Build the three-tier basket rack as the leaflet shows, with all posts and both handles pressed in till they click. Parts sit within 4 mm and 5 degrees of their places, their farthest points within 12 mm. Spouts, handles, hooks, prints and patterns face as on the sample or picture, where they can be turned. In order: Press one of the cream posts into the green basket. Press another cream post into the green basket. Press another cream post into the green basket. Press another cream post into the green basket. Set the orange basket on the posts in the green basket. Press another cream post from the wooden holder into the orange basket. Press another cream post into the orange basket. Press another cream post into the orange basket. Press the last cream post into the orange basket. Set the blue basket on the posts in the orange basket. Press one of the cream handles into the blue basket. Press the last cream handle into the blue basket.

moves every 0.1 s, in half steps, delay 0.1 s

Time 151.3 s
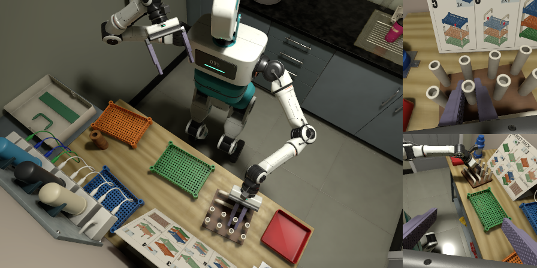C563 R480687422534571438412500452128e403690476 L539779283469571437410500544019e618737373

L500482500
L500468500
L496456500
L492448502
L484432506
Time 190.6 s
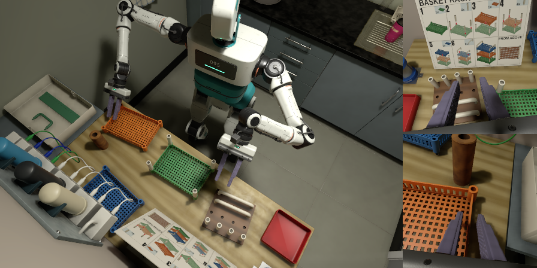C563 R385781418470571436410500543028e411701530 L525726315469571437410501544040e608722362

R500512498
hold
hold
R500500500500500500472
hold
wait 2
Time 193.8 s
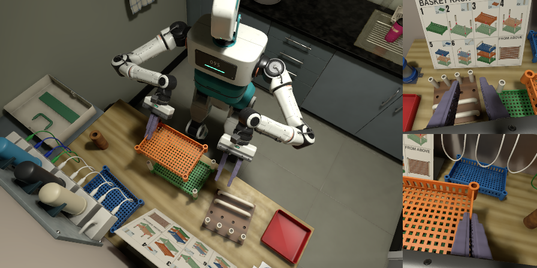C563 R446745370463570439415500552003e412719455 L525726315469571437410501544040e607721362

R508510496e504496496
hold
hold
R510502488500500500500
R522504476
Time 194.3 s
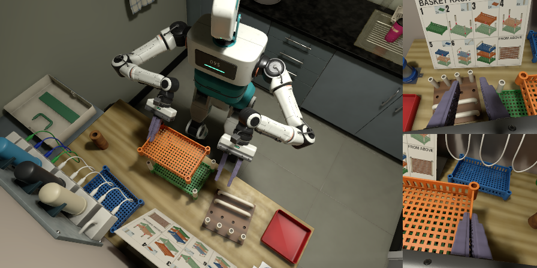C563 R447747369463570439414500552003e412717453 L525726315469571437410501544040e608721362

R528506470e520486466
R528506470500500498500e518476468
R520512476e512488480
R512518486
R506520494
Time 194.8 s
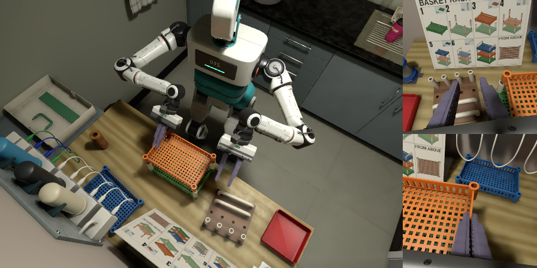C563 R454750362463571440415500552003e417714445 L525726315469571437410501544040e608722362

R504522498
R500520500
R500518502
R498516502
R498512500
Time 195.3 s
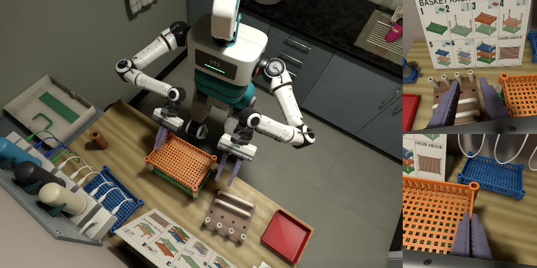C563 R455753361464571439415500552003e418717444 L525726315469571437410501544040e608721362

hold
hold
hold
R500504502 L504512486
R500502500502500500525 L508528470
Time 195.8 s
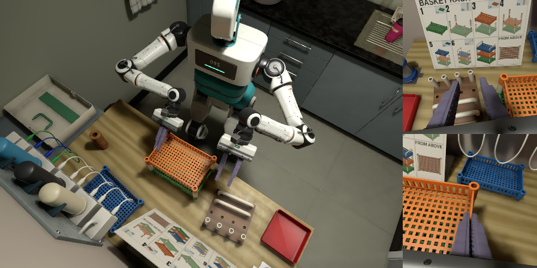C563 R454754361464571439415500552003e418717445 L525726315469571437410501545040e608722362

R500502500 L514546450
R500498502 L516556436
R502482504 L520564428500498502500
R502464506 L522568426
R500452510 L522570424
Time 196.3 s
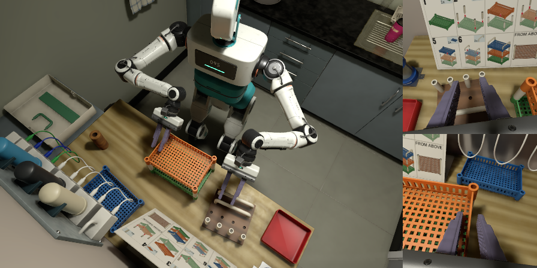C563 R455751362464571440414500552028e418716444 L530741299469571437410500544040e613726365

R492448514 L522570422
R464460518 L520566428
R434478522 L518560436
R412496526 L512544450
R402510528 L508530466
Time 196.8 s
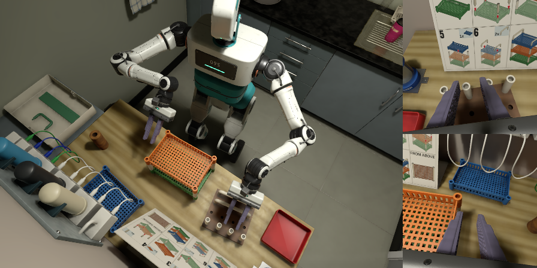C563 R445741367464571440414500552028e413711450 L536759279469571437410500544040e613731367

R400514530 L504514484
R402516530
R408514530e474494588 L500500500
R416514528
R436510520500500502500
